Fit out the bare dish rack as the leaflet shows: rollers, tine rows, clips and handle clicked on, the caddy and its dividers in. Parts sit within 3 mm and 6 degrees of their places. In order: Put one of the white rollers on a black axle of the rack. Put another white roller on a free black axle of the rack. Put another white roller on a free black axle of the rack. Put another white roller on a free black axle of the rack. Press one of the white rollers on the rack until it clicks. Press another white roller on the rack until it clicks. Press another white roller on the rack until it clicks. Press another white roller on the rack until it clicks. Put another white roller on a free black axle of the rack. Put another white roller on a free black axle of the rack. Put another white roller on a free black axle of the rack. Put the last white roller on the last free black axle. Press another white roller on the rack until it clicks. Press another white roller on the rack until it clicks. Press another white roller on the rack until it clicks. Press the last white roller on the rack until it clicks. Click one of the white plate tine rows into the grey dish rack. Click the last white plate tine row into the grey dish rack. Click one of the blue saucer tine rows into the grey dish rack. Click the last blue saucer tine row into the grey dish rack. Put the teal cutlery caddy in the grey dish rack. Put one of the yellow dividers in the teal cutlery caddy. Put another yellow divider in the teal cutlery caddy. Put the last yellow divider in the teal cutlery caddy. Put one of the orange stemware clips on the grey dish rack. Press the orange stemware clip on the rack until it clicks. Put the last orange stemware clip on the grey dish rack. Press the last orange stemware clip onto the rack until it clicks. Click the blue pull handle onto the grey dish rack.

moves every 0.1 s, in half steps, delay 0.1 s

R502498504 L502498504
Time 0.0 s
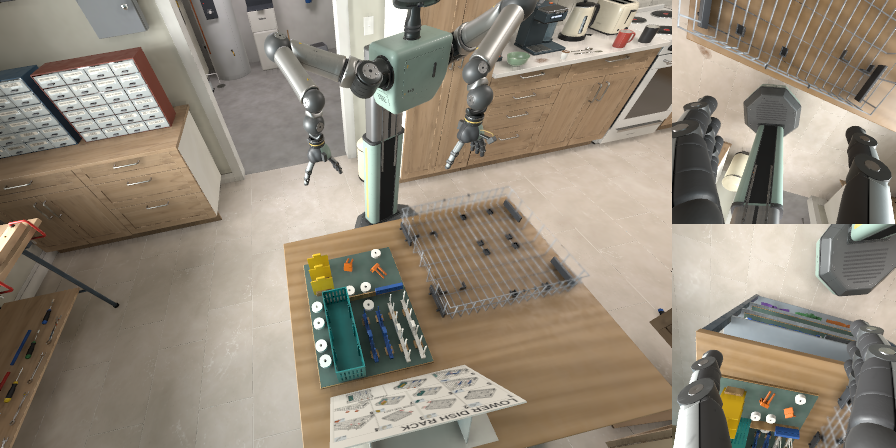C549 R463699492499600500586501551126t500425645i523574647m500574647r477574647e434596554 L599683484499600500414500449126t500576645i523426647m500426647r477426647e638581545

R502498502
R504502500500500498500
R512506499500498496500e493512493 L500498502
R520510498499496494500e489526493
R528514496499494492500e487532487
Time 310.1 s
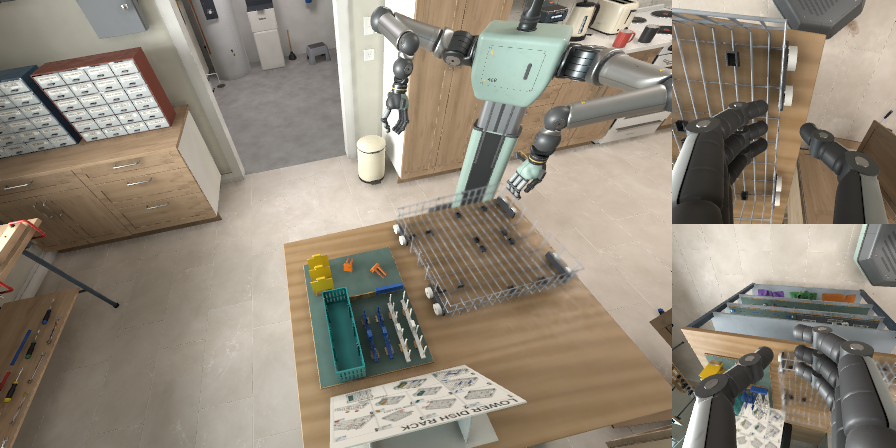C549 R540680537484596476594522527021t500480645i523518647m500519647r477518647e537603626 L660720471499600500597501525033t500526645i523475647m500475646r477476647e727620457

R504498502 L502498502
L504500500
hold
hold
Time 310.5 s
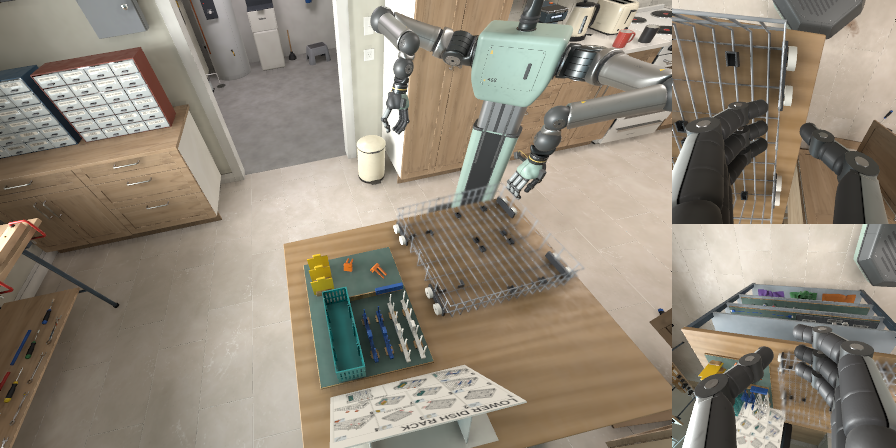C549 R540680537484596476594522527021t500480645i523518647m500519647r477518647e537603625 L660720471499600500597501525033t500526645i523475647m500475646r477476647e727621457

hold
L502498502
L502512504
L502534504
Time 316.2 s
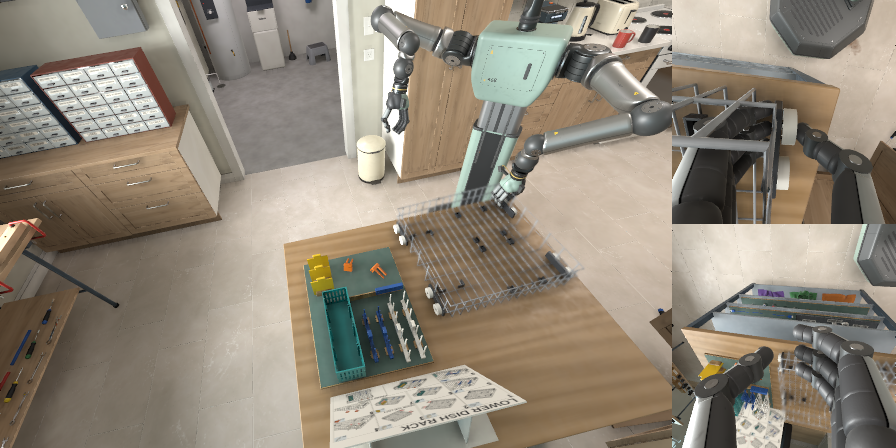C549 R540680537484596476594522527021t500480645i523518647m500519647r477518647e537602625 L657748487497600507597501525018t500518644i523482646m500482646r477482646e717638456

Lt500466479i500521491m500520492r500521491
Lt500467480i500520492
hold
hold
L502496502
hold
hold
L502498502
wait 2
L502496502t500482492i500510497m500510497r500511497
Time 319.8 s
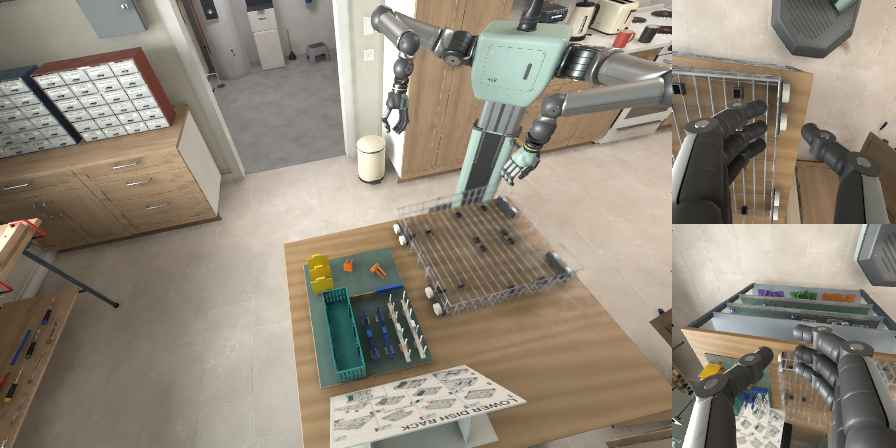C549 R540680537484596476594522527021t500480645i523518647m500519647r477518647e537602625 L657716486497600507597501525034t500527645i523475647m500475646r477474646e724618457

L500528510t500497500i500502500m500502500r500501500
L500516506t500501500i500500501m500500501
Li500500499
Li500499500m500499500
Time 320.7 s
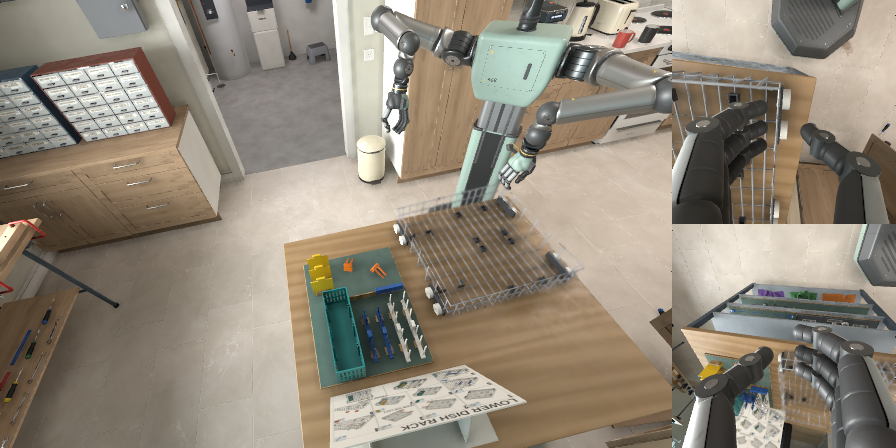C549 R540680537484596476594522527021t500480645i523518647m500519647r477518647e537602625 L657723486497600507597501525034t500527645i523475647m500475647r477475646e722624456

L504574500e482540497
L502576502
L502572504
L502558506
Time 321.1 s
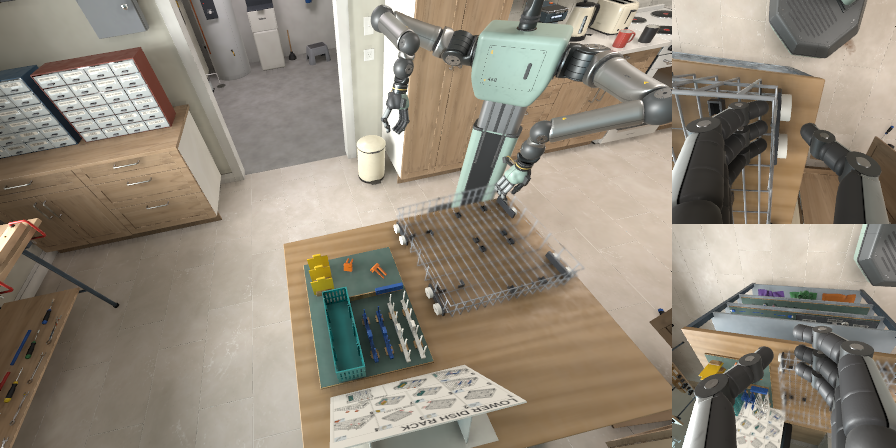C549 R540680537484596476594522527021t500480645i523518647m500519647r477518647e537602625 L657737486498600508597500525034t500527645i523476647m500475647r477475646e719631456

L500542510
L500522506
hold
hold
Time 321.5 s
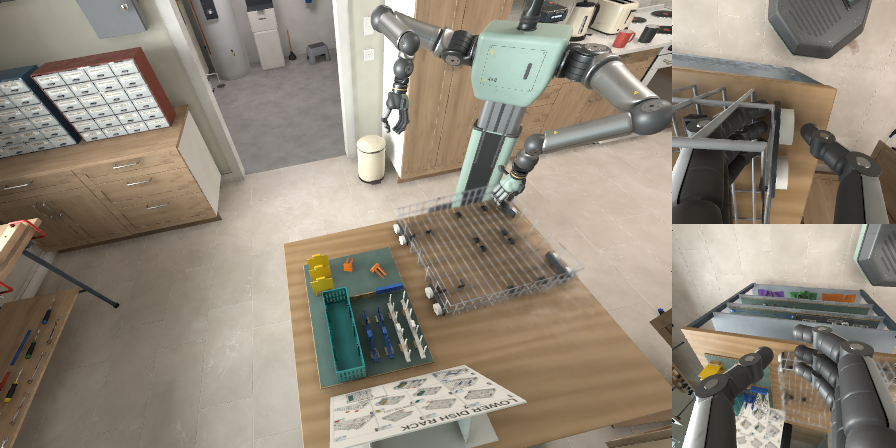C549 R540680537484596476594522527021t500480645i523518647m500519647r477518647e537602625 L657747487497600507597501525034t500527645i523476647m500475647r477475646e717638456

hold
Lt500497500i500504500m500504500r500503500
Lt500494500i500507500m500507500r500506500
Lt500491500i500510500m500510500r500509500
L502500502t500489500i500507500m500511500r500511500
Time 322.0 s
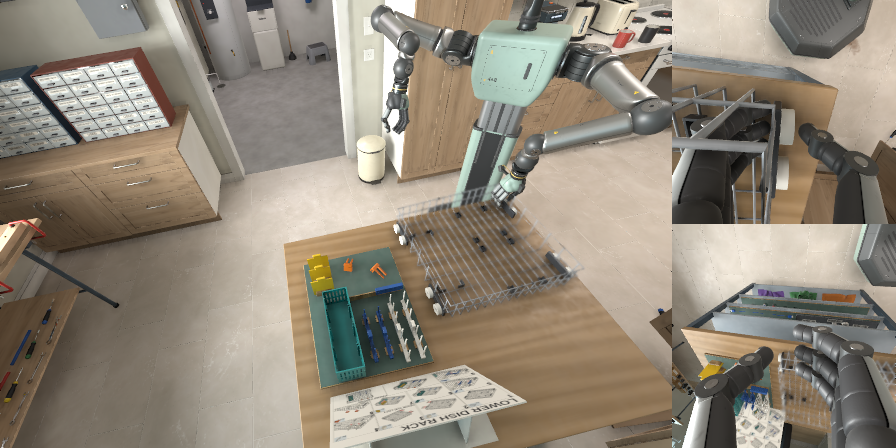C549 R540680537484596476594522527021t500480645i523518647m500519647r477518647e537602625 L657747487497600507597501525024t500522645i523481647m500481647r477480646e717637456

Lt500497500i500502499m500502499r500501500
Lt500488495i500507497m500506497r500505498
L506502502t500475486i500515493m500514493r500512494
Lt500466478i500521490m500521490r500519491
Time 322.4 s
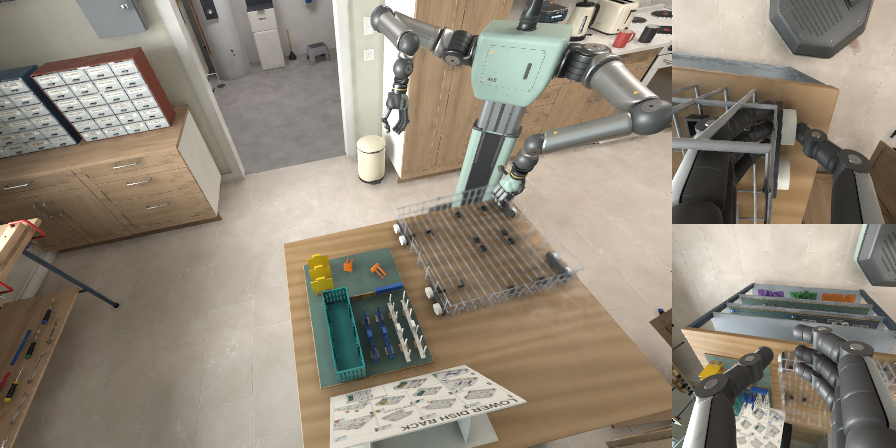C549 R540680537484596476594522527021t500480645i523518647m500519647r477518647e537602625 L657748487497600507597501525017t500517644i523483646m500483646r477483646e717638456

Li500521491m500520491
Lt500466479i500523491m500522491r500521492
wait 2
L504498502t500482492i500512496m500512496r500511496
L504496502t500500499i500501500m500501500r500500499
L504498502t500501500i500499500m500499500r500499500
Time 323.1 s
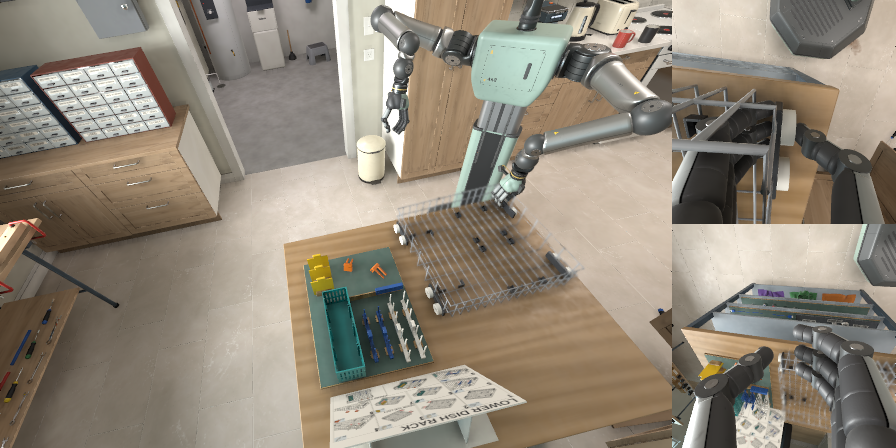C549 R540680537484596476594522527021t500480645i523518647m500519647r477518647e537602625 L657748487497600507597501525017t500517643i523483647m500483646r477483646e717638456

L504496500
L506476496t500500499i500500499r500500499
L506450490i500500499m500500499r500500499e508462498
L504424492t500505500i500496499m500496499r500496499
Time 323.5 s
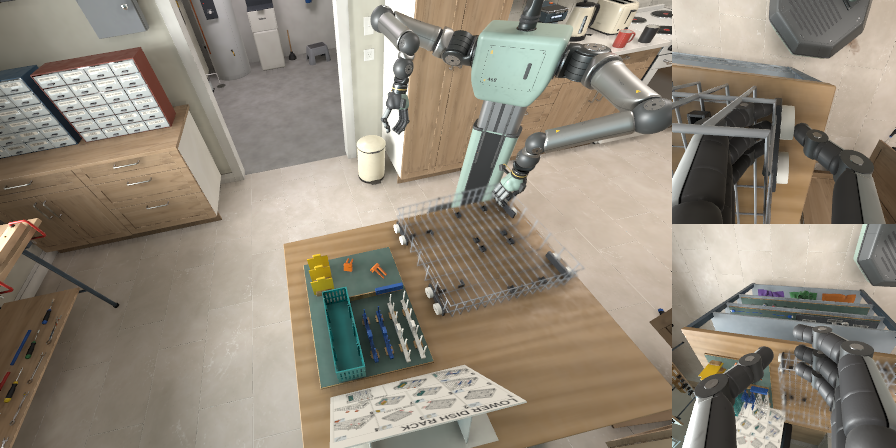C549 R540680537484596476594522527021t500480645i523518647m500519647r477518647e537602625 L657742486497600507597501525020t500518643i523481646m500481646r477480646e719634456

L504406496t500508501i500493500m500493500r500494501
L502400498
L500402500t500506502
L500414500e510450508
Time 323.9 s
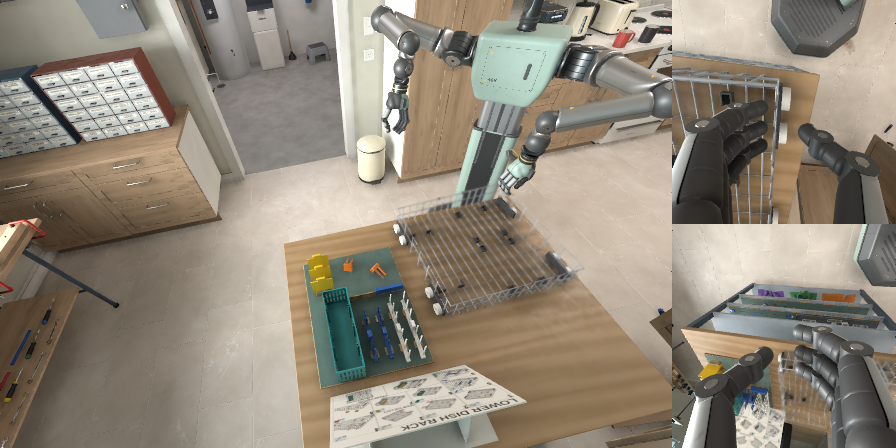C549 R540680537484596476594522527021t500480645i523518647m500519647r477518647e537602625 L658722485497600507597501525033t500525644i523474646m500474646r477475646e724622457

L500432500t500502501r500499500e506456508
L500464502
L502488502
hold
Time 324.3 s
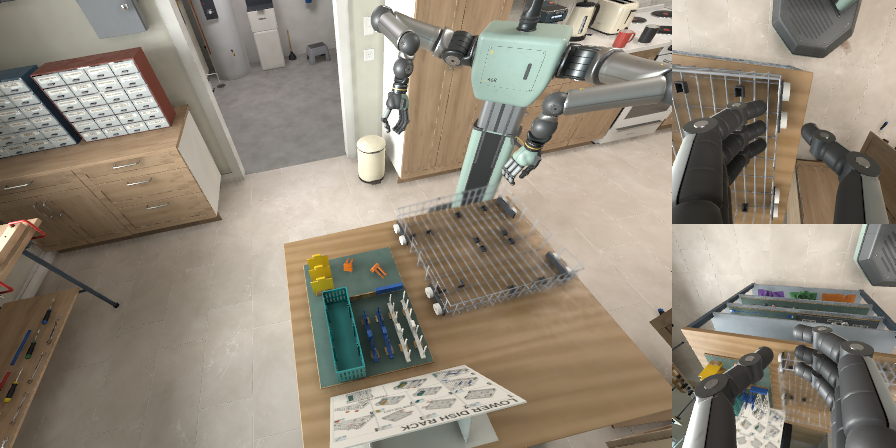C549 R540680537484596476594522527021t500480645i523518647m500519647r477518647e537602625 L658712485497600507597501525036t500527645i523474646m500474646r477474647e725616458

hold
R486510501500510498500t500499500i500502500m500501500r500502500 L513486485496500502500
R464522500498522496500 L524470467492498502500
R446534500498534496500 L536454448488496505500e557460519
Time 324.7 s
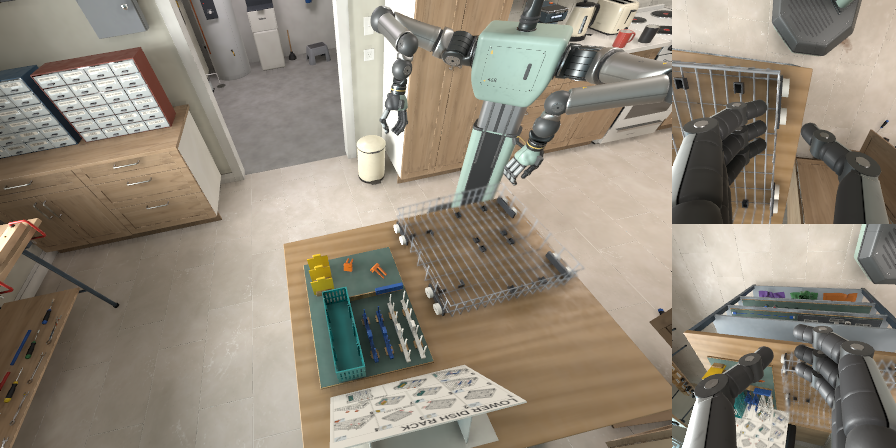C549 R536682536484596477596521519022t500479645i523519647m500519647r477520647e537603625 L660710481496600504597503525036t500527645i523474646m500474646r477474647e730615459

R432540499498542494500t500499500m500501500 L543446438486498507500e569456527
R424546500498548494500e487526481 L545440432484498507500
R420548500498550494500 L547442430482496507500e573480531
R418550498498550494500e487530473 L549440428482496507500e572478537
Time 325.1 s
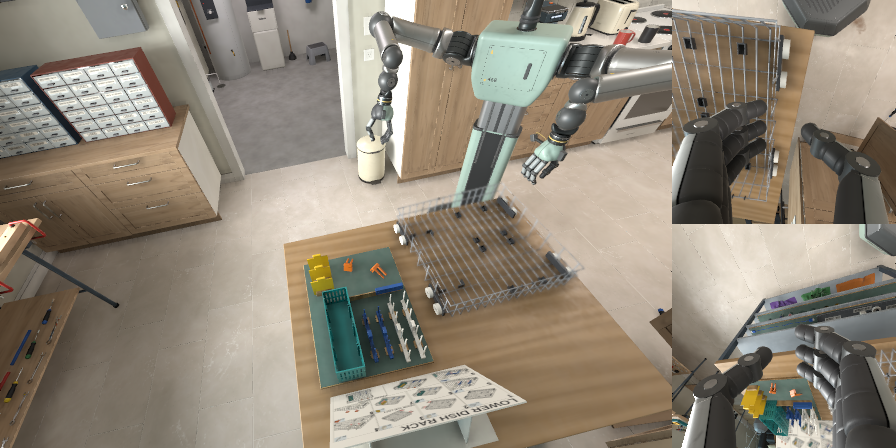C549 R522691536482596481598516489024t500479645i523520647m500520647r477520647e535607623 L668699468492600495596510526036t500527645i523474646m500474646r477474647e742608463

R422546498496546494500e487530471 L547440430482498507500e568490535
R424548500498546494500e491524468 L547442432482498507500e562504531
R424544500498546496500e490524462 L543444436484498507500
R422546498498548496500e490532454 L537452444486498505500
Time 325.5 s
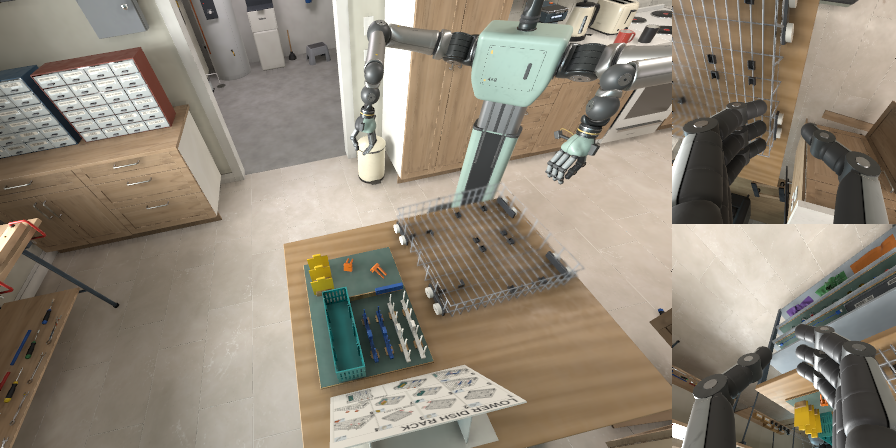C549 R504702536481597486589511455024t500478645i523520647m500520647r477520647e532613617 L678686452486597482595519526036t500527645i523474646m500474646r477474647e758607471

R418548498496550494500e492530450 L530464459490498502500
R418550498496548494500e495522444 L515480477
R424546500498544494500 L504494494498498500500
R438536501498536496500
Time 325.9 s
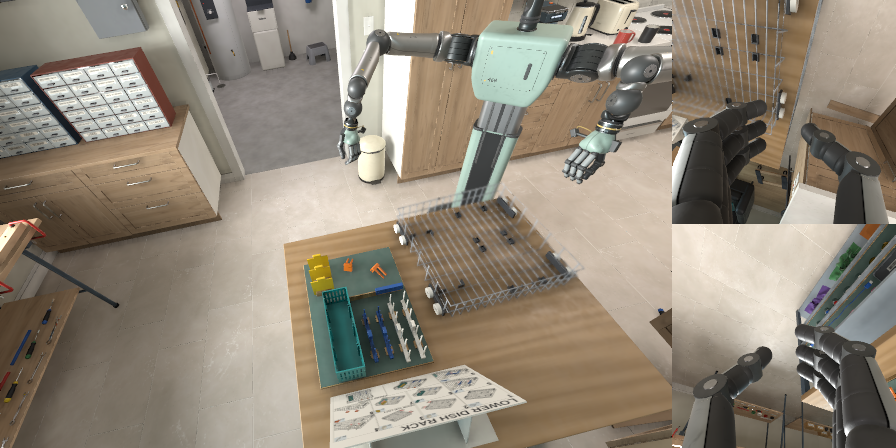C549 R485714535482598492565505424024t500478645i523520647m500520647r477520647e531620603 L682680444484596476594522526036t500527645i523474646m500474646r477474647e765609475

R456524500498528498500
R478510501498516500500
R496500500
hold
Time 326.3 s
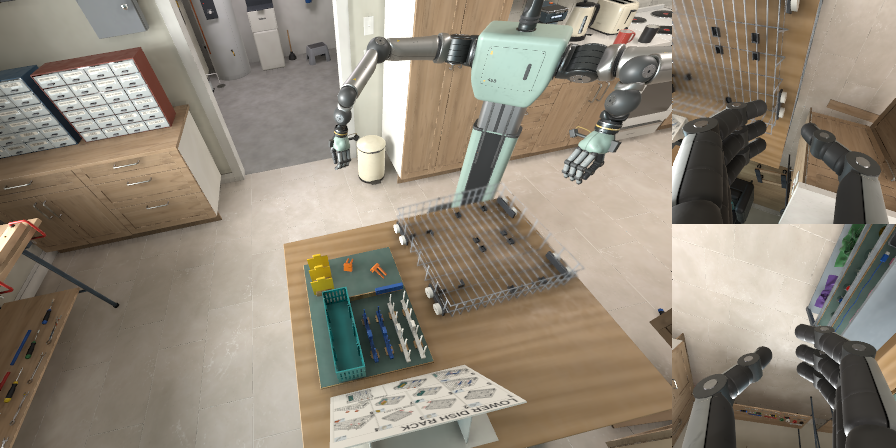C549 R478718535483598493554504416024t500478645i523520647m500520647r477520647e531622598 L682680444484596476594522527036t500527645i523474646m500474646r477474647e765609475

hold
hold
B501497504
L502498502 B502492512
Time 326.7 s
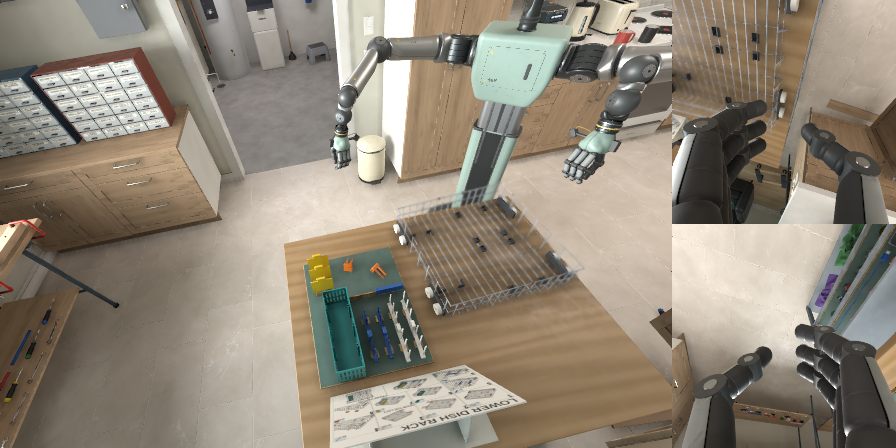C549 R478718534482598493554504416024t500478645i523520647m500520647r477520647e530622598 L683680445484596476594522527036t500527645i523474646m500474646r477474647e765609476

B504486521
B505481529
B507475537
B509470545
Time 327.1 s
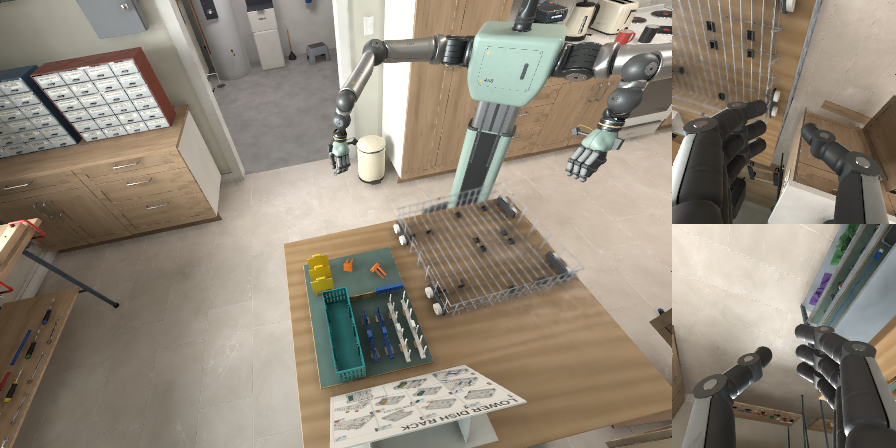C549 R476718520483598492561504421024t500478645i523520647m500520647r477520647e522622588 L687680448486596474591522535036t500527645i523474646m500474646r477474647e767609486

B510466552
B511462558
B513457564
B515455569
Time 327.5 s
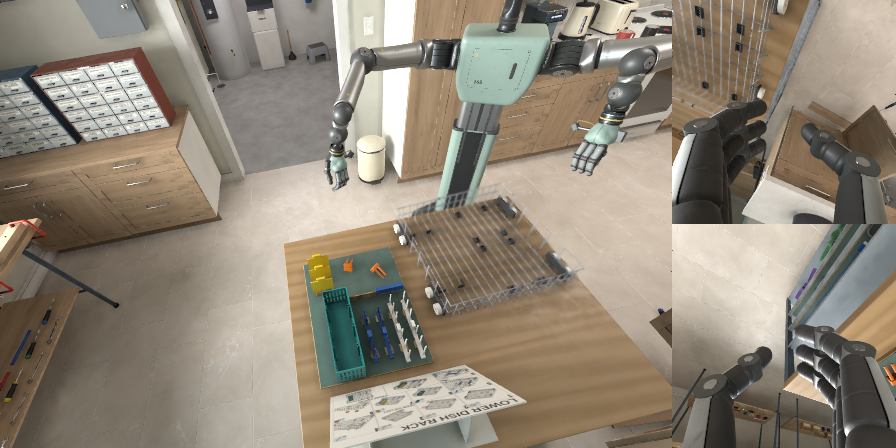C549 R474718491485598489574504433024t500478645i523520647m500520647r477520647e508622566 L695680456491596473584522550036t500527645i523474646m500474646r477474647e766609508

B516452574
B516450576
B517448579
B517448581
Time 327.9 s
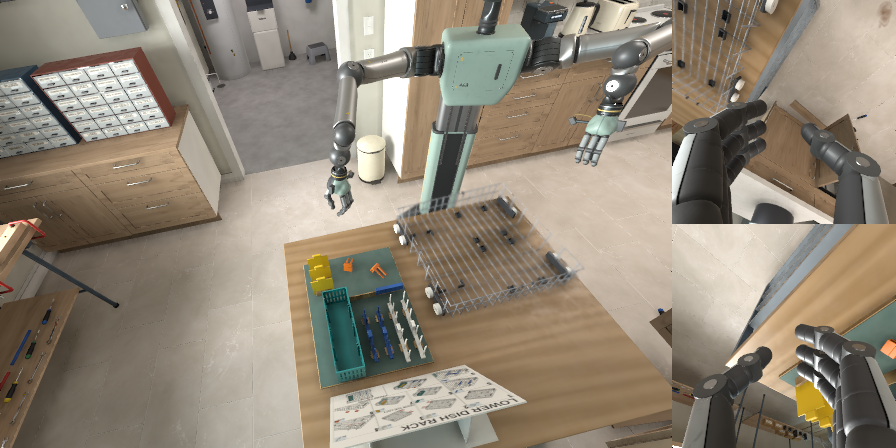C549 R480718452488598486587504452024t500478645i523520647m500520647r477520647e496622533 L702680469498596471570522568036t500527645i523474646m500474646r477474647e761609535

B518446584
B518446583
B517447581
B517448579
